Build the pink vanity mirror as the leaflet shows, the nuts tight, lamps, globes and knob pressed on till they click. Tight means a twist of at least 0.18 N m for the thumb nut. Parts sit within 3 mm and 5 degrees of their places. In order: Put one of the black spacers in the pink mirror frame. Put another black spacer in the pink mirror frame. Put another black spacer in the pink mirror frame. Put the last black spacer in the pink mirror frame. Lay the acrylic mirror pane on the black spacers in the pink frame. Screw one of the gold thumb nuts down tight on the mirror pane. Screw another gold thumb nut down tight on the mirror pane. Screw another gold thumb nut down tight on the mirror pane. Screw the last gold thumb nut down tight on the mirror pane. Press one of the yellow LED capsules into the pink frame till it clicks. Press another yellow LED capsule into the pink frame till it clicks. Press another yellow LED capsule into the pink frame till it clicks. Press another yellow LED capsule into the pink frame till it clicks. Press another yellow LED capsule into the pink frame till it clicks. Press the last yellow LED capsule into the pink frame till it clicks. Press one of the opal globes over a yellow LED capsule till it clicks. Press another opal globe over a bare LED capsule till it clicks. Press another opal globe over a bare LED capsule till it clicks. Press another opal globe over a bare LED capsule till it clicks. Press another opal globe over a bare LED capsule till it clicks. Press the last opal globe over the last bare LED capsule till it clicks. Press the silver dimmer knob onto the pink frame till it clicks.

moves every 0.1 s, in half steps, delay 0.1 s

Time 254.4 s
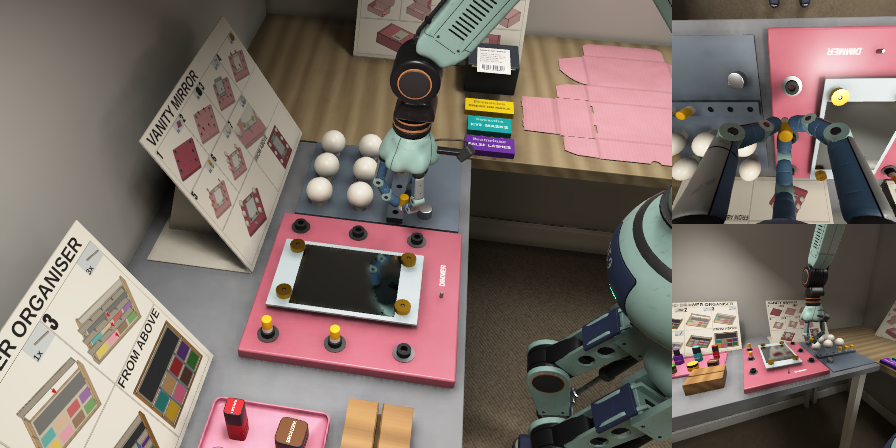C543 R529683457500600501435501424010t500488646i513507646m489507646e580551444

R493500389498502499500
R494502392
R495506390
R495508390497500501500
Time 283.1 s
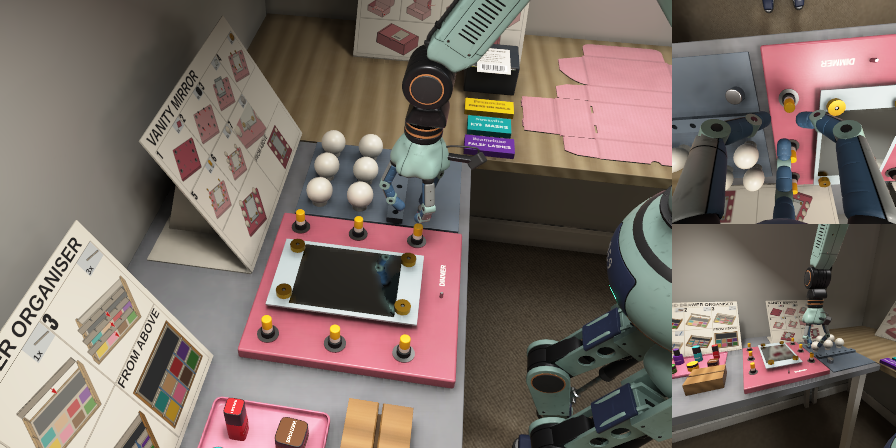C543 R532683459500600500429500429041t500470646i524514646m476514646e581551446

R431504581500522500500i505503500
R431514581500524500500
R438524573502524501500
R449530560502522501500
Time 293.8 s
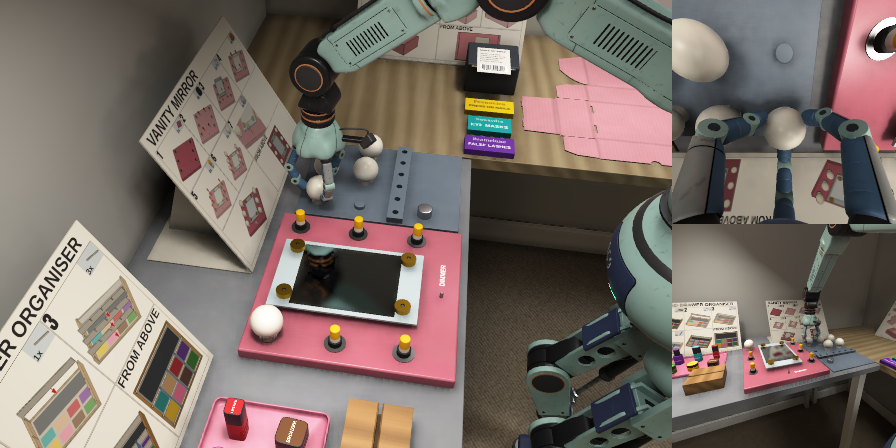C543 R492697487500600500436500423042t500471646i526516646m476514646e558585461

R504434459m527484484
R506440430
R507458409
R507474398501502498500
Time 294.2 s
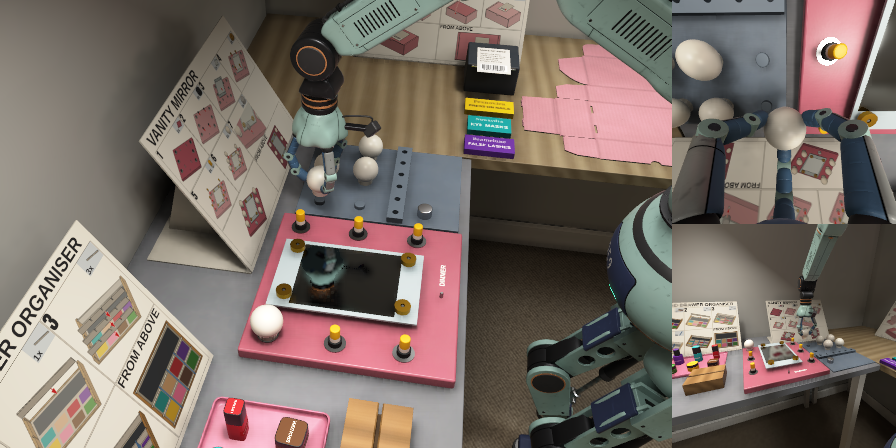C543 R493684476500600500436500423041t500472646i525516646m476514646e562575455

R509480393
R509484391
R509488393
R509492391
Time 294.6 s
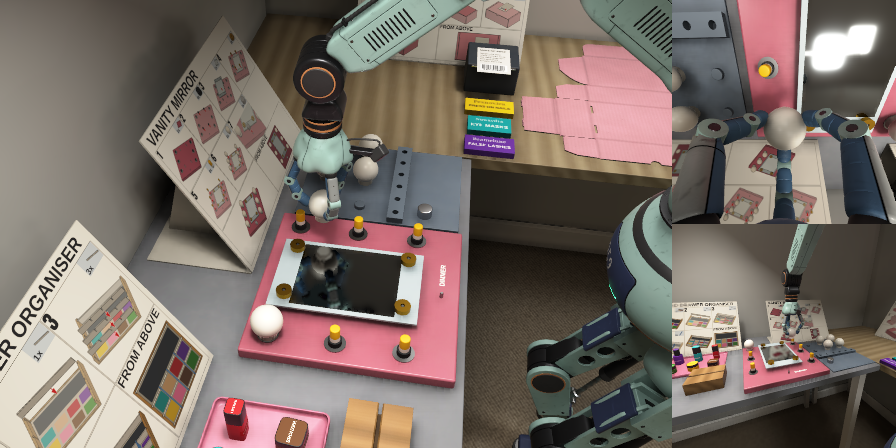C543 R495680453500600501435501424041t500472646i525516646m476514646e564568444

R509494391497502501500
R509498391
R509500393
R509502391
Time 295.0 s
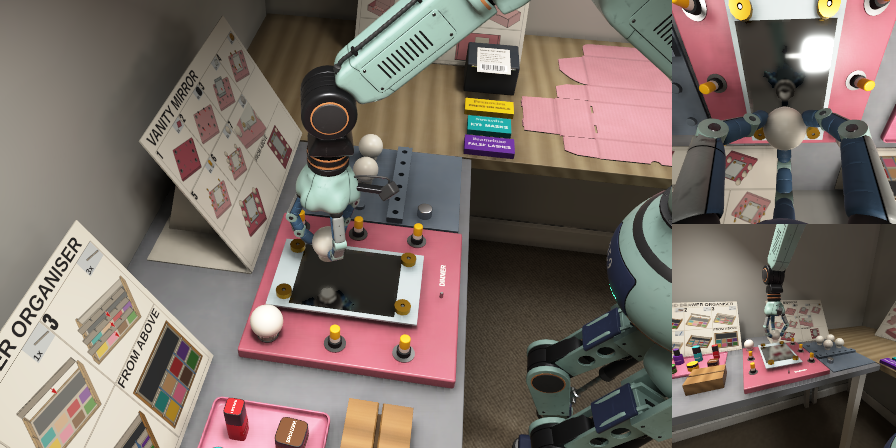C543 R497679429500600500434500425041t500472646i525516646m476514646e566564433

R509506393
R509510403498502499500
R506512417
R504514442
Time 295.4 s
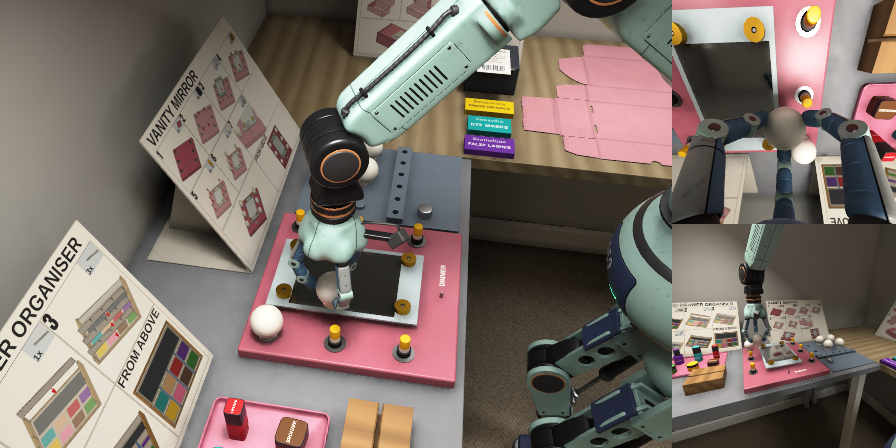C543 R498681407500600500434500425041t500472646i525516646m476514646e566565423

R504516465i472481483m527485485
R501508485
hold
hold
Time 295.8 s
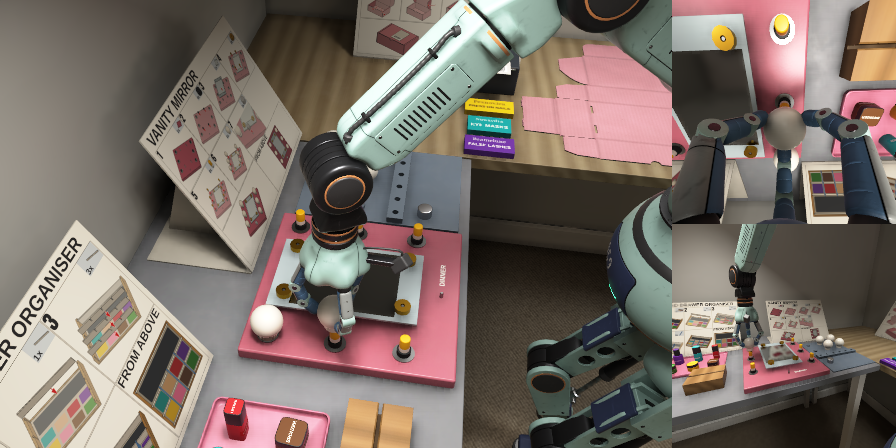C543 R499683400500600500434500425041t500472646i526516646m476514646e565567418

hold
R500504500
R500508500
R500518500
R500528500
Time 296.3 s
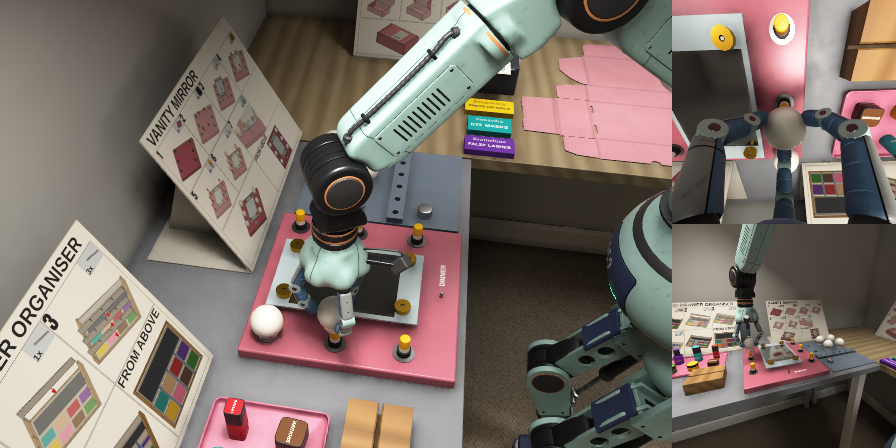C543 R499684400500600500434500425041t500472646i526516646m476514646e565568418

R500534500
R500532500
R500528500
R500522500
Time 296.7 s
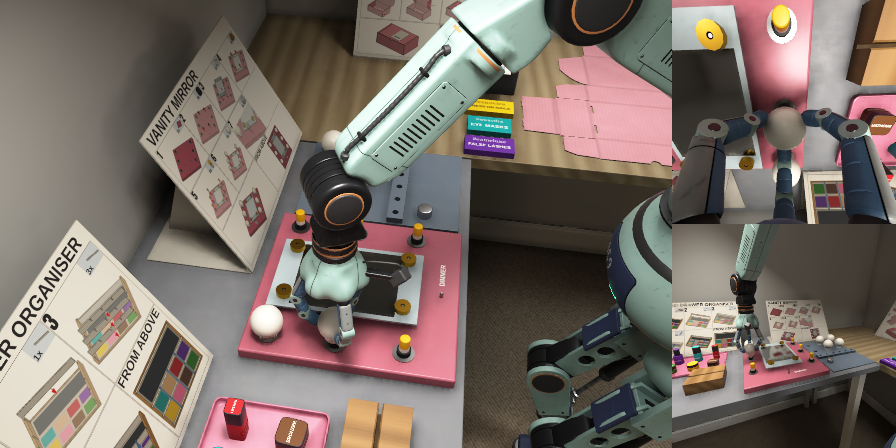C543 R499690400500600500434500425041t500472646i526516646m476514646e562571418

R502514501
hold
hold
R502504501
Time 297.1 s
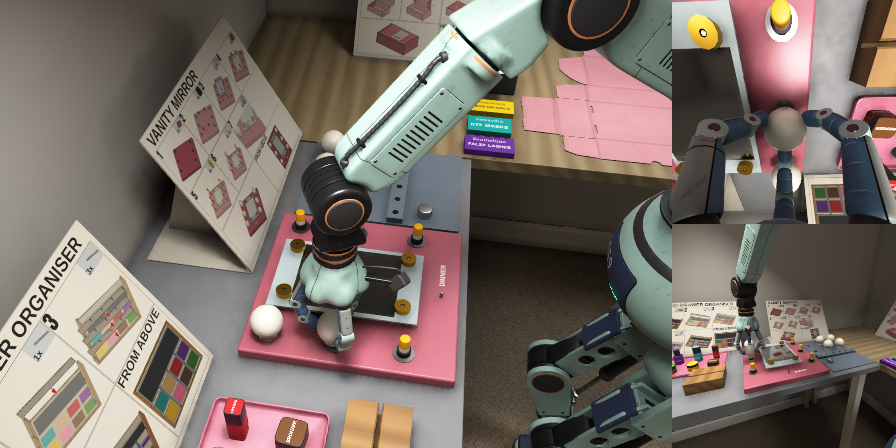C543 R499692400500600500434500425041t500472646i526516646m476515646e562572417

R502498501
R502498501
R504500501
R503506499
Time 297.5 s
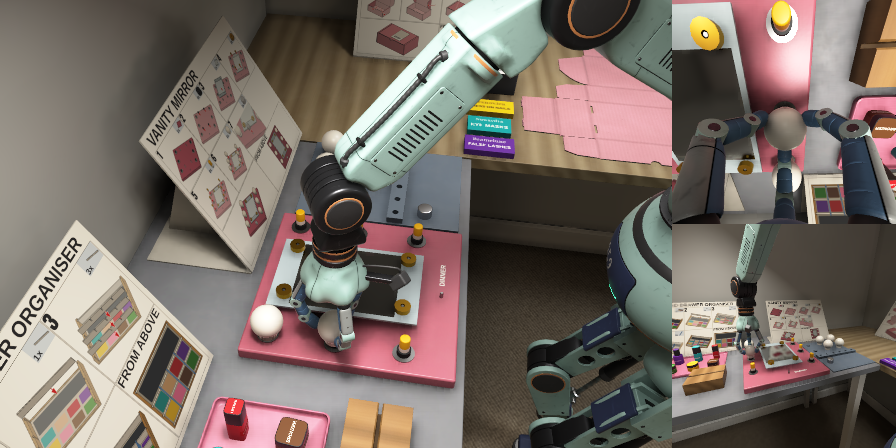C543 R499692400500600500434500425041t500472646i526516646m476515646e562572418

R501512498
R500510500
hold
hold
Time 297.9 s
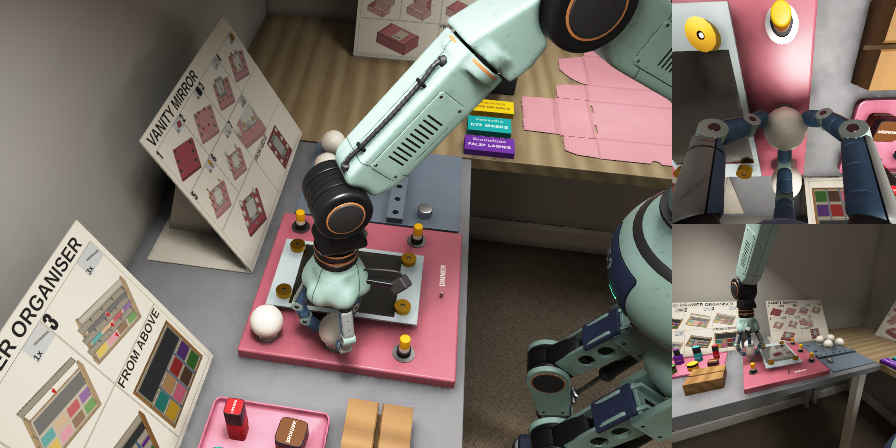C543 R499693400500600500434500425041t500472646i526516646m476515646e562573417

hold
R500508500
R500516500
R502522501
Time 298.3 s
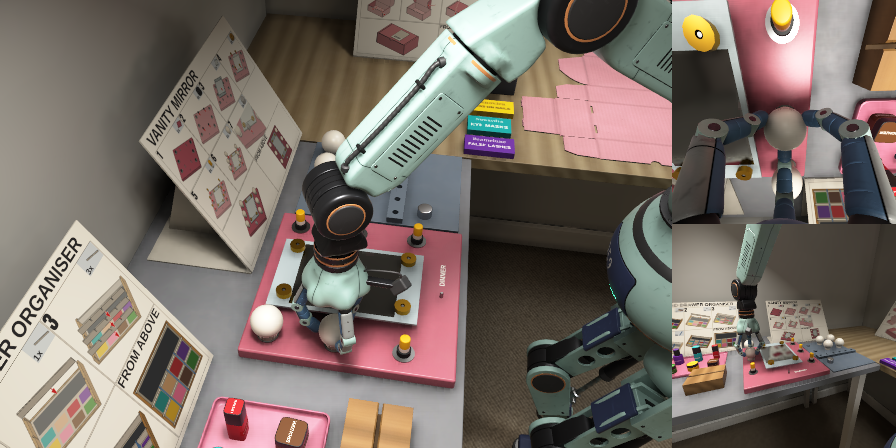C543 R499694400500600500434500425041t500472646i526516646m476515646e561573417

R503528499
R503528499i471482484m526484485
hold
hold
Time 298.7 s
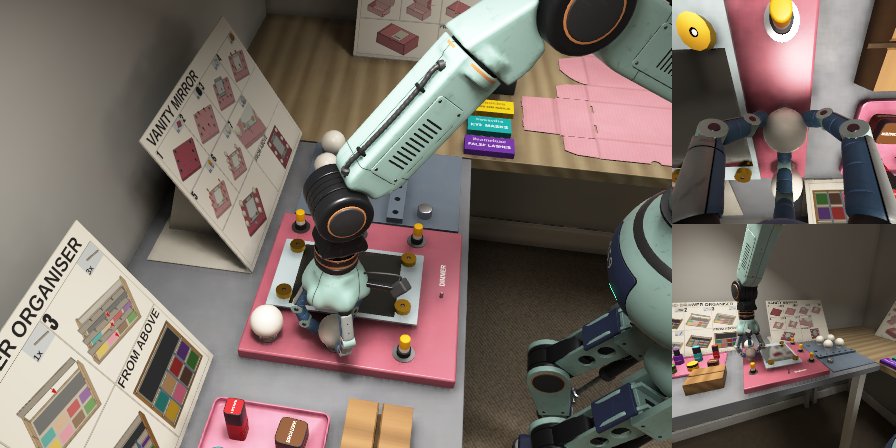C543 R499695400499600499434499425041t500472646i525516645m476514645e561574417

hold
R502510501t500512496i485490495m514492495
R502500501t500499500i500500501m500500501
R502498501t500498500i502501500m499501500
R503494499t500496500i503501500m497502500
R500480500t500493500i505502500m495503500
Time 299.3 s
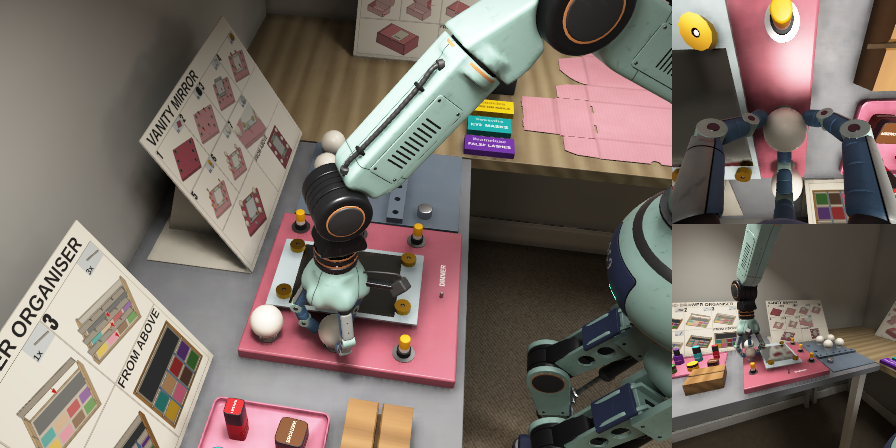C543 R499695400500600500434500425045t500470646i527517646m475515646e561574417

R499464502t500497500i502500500m498501500
R501444509500502500500t500497500i502500500m497501501
R504430525500504500500t500499500m498501501
R508442556500506500500t500498500i501500500m498501501
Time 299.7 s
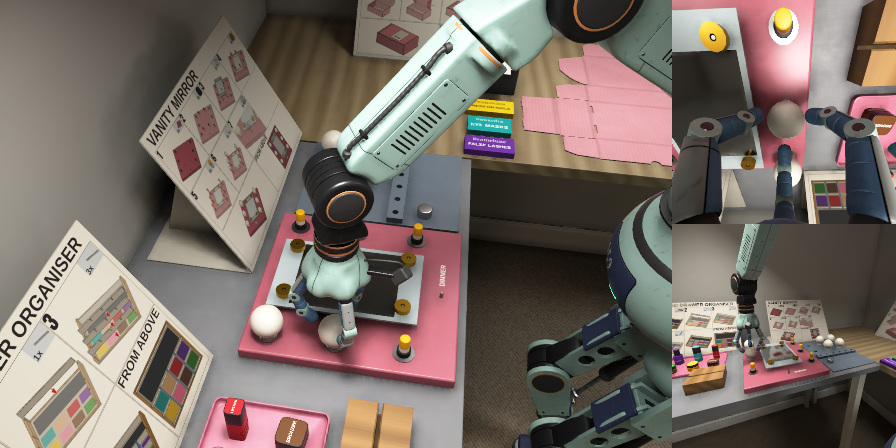C543 R499687401500600500433500425053t500465646i530518646m471517646e564569418

R512466585501508498500
R514484598501508498500m499500500
R514492603500508500500m499500500
R516498603502508501500
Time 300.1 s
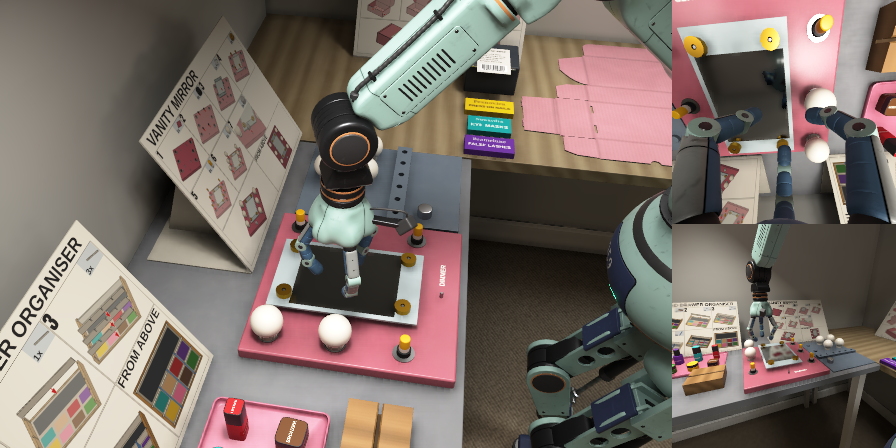C543 R502678417500600500430500429056t500464646i531518646m469518646e569561427

R516502603503508499500
R514504603501508498500
R514506603500508500500
R514510605502508501500
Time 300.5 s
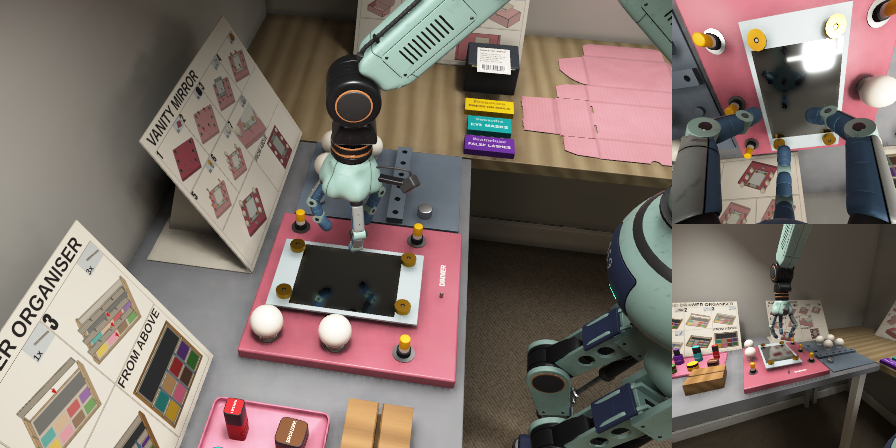C543 R505678440500600499425500434056t500463646i531518646m469518646e571559437

R514512605503508499500
R514512603501508498500
R515514601500508500500
R516516603502508501500
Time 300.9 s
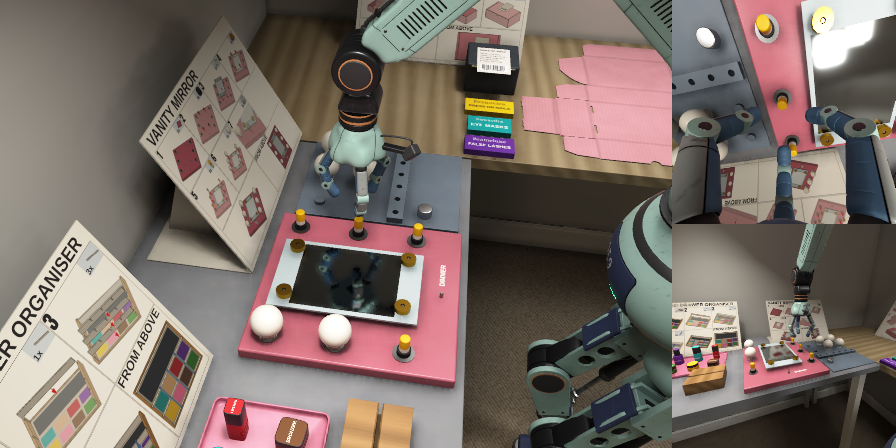C543 R508680462500600499421500438056t500463646i531518646m469518646e571560447

R516516603502508501500
R515518601502508501500
R514522598500508500500
R513524589501508498500
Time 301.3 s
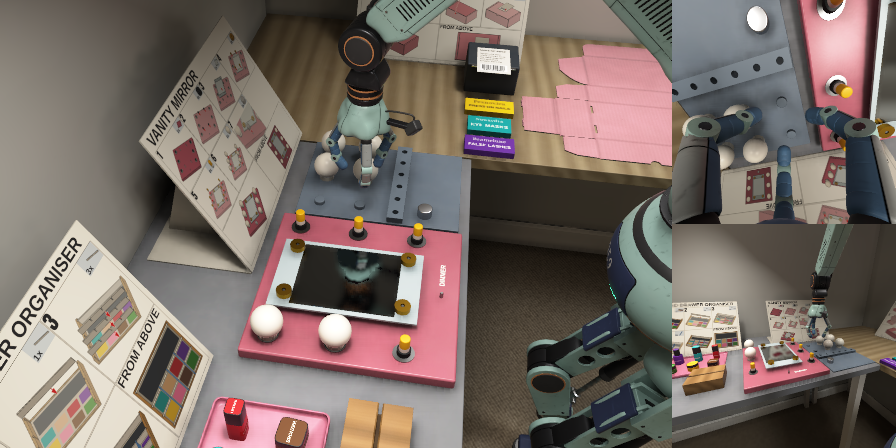C543 R512684485500600500418500443056t500463646i531518646m469518646e571564458

R512524579503508499500
R508520554502506501500
R504516529502504501500
R502510511
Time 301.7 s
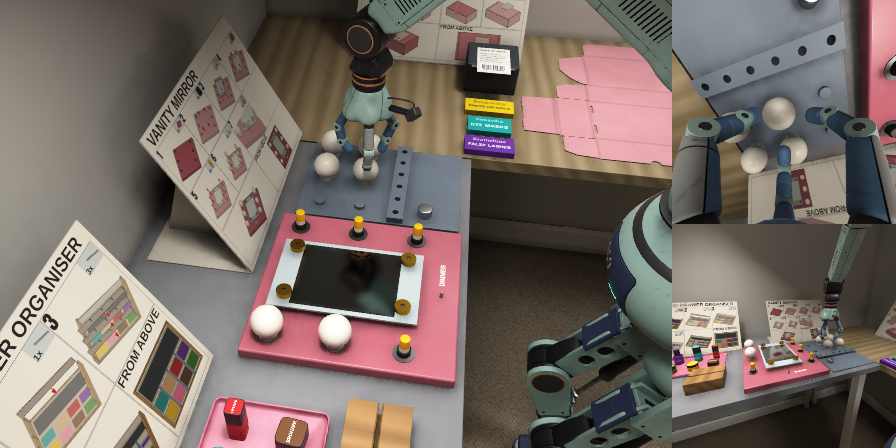C543 R514689502500600499415500448056t500463646i531518646m469518646e570570467

R501504504500502500500
hold
hold
R499522497
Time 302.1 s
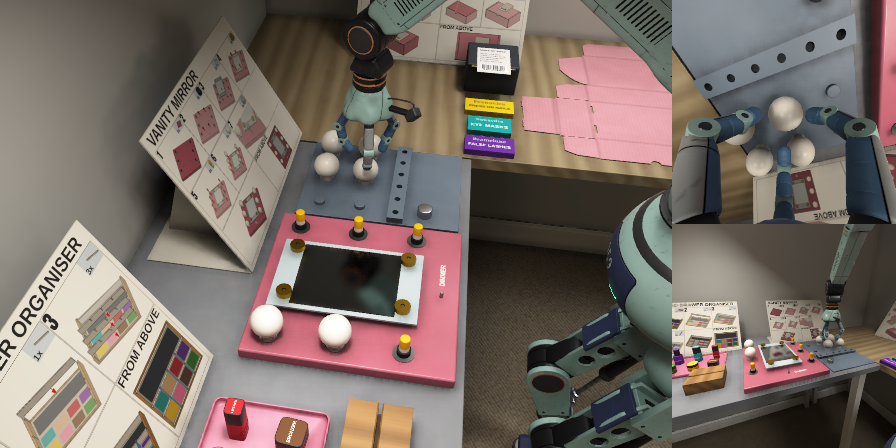C543 R515690503500600500414500449056t500463646i531518646m469518646e570571468

R499542496
R499540497
R500528500t500504500i497498500m504498500
R500516500
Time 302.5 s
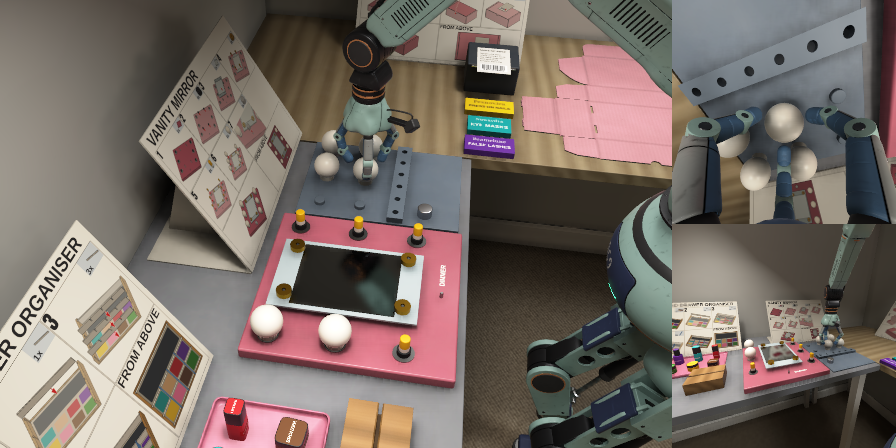C543 R514697503500600500414500449056t500463646i531518646m469518646e568574469

Rt500504500m504498500
R500502500t500504500i497498500m504498500
Rt500504500i497498500m504498500
Rt500504500m504497500
Rt500503499i496497499m505497498
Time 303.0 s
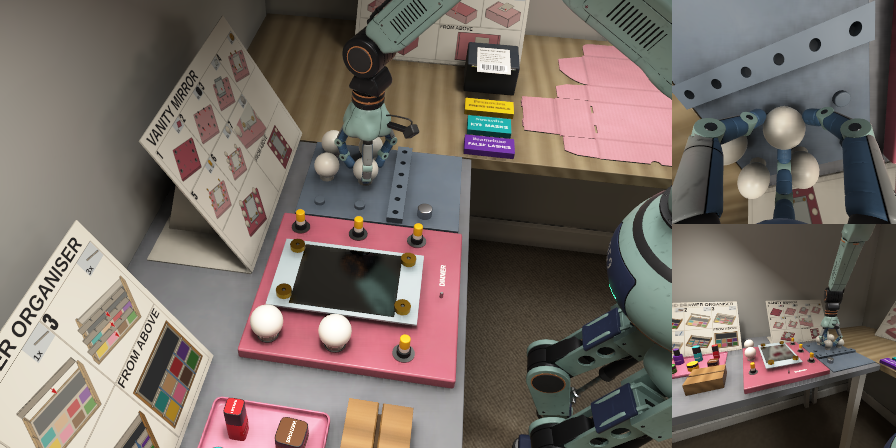C543 R514699503500600500414500449046t500469646i527516646m474516647e567576470

R500498500t500512496i484491494m516490493
R500484500t500521491i474485487m526485486
R501466496t500523490i471484485m528484484
R502448482i472485485
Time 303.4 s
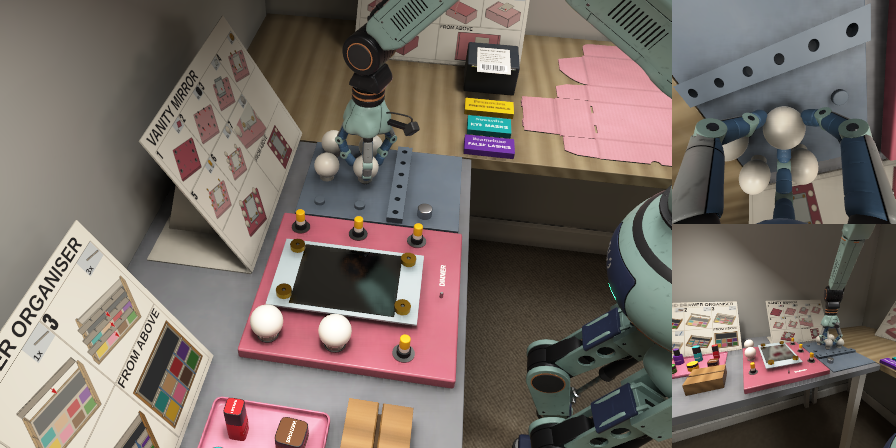C543 R514696503500600500414500449042t500471646i526515646m475514646e567575470

R503438461
R505446432500498500500
R507462409500496500500
R508472399500492500500
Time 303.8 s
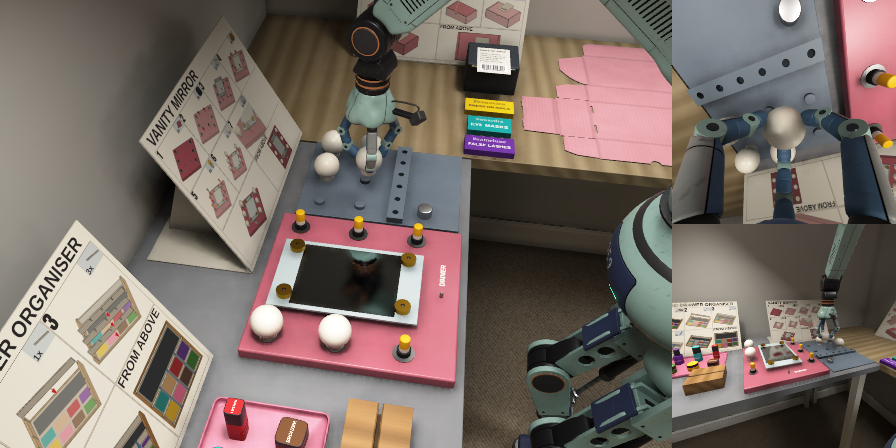C543 R515685492500600500415500448042t500471646i526515646m475514646e572565463

R510478395500490500500
R511486398498492499500
R512488396498492499500
R509490397498492499500
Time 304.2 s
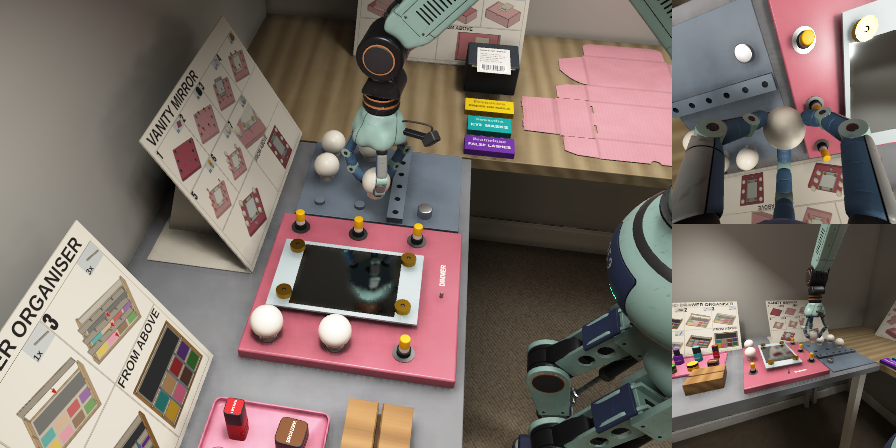C543 R518681469500600500418500443042t500471646i526515646m475514646e576557451

R509492393498490499500
R510494393498490499500
R512496396498490499500
R509498397500492500500
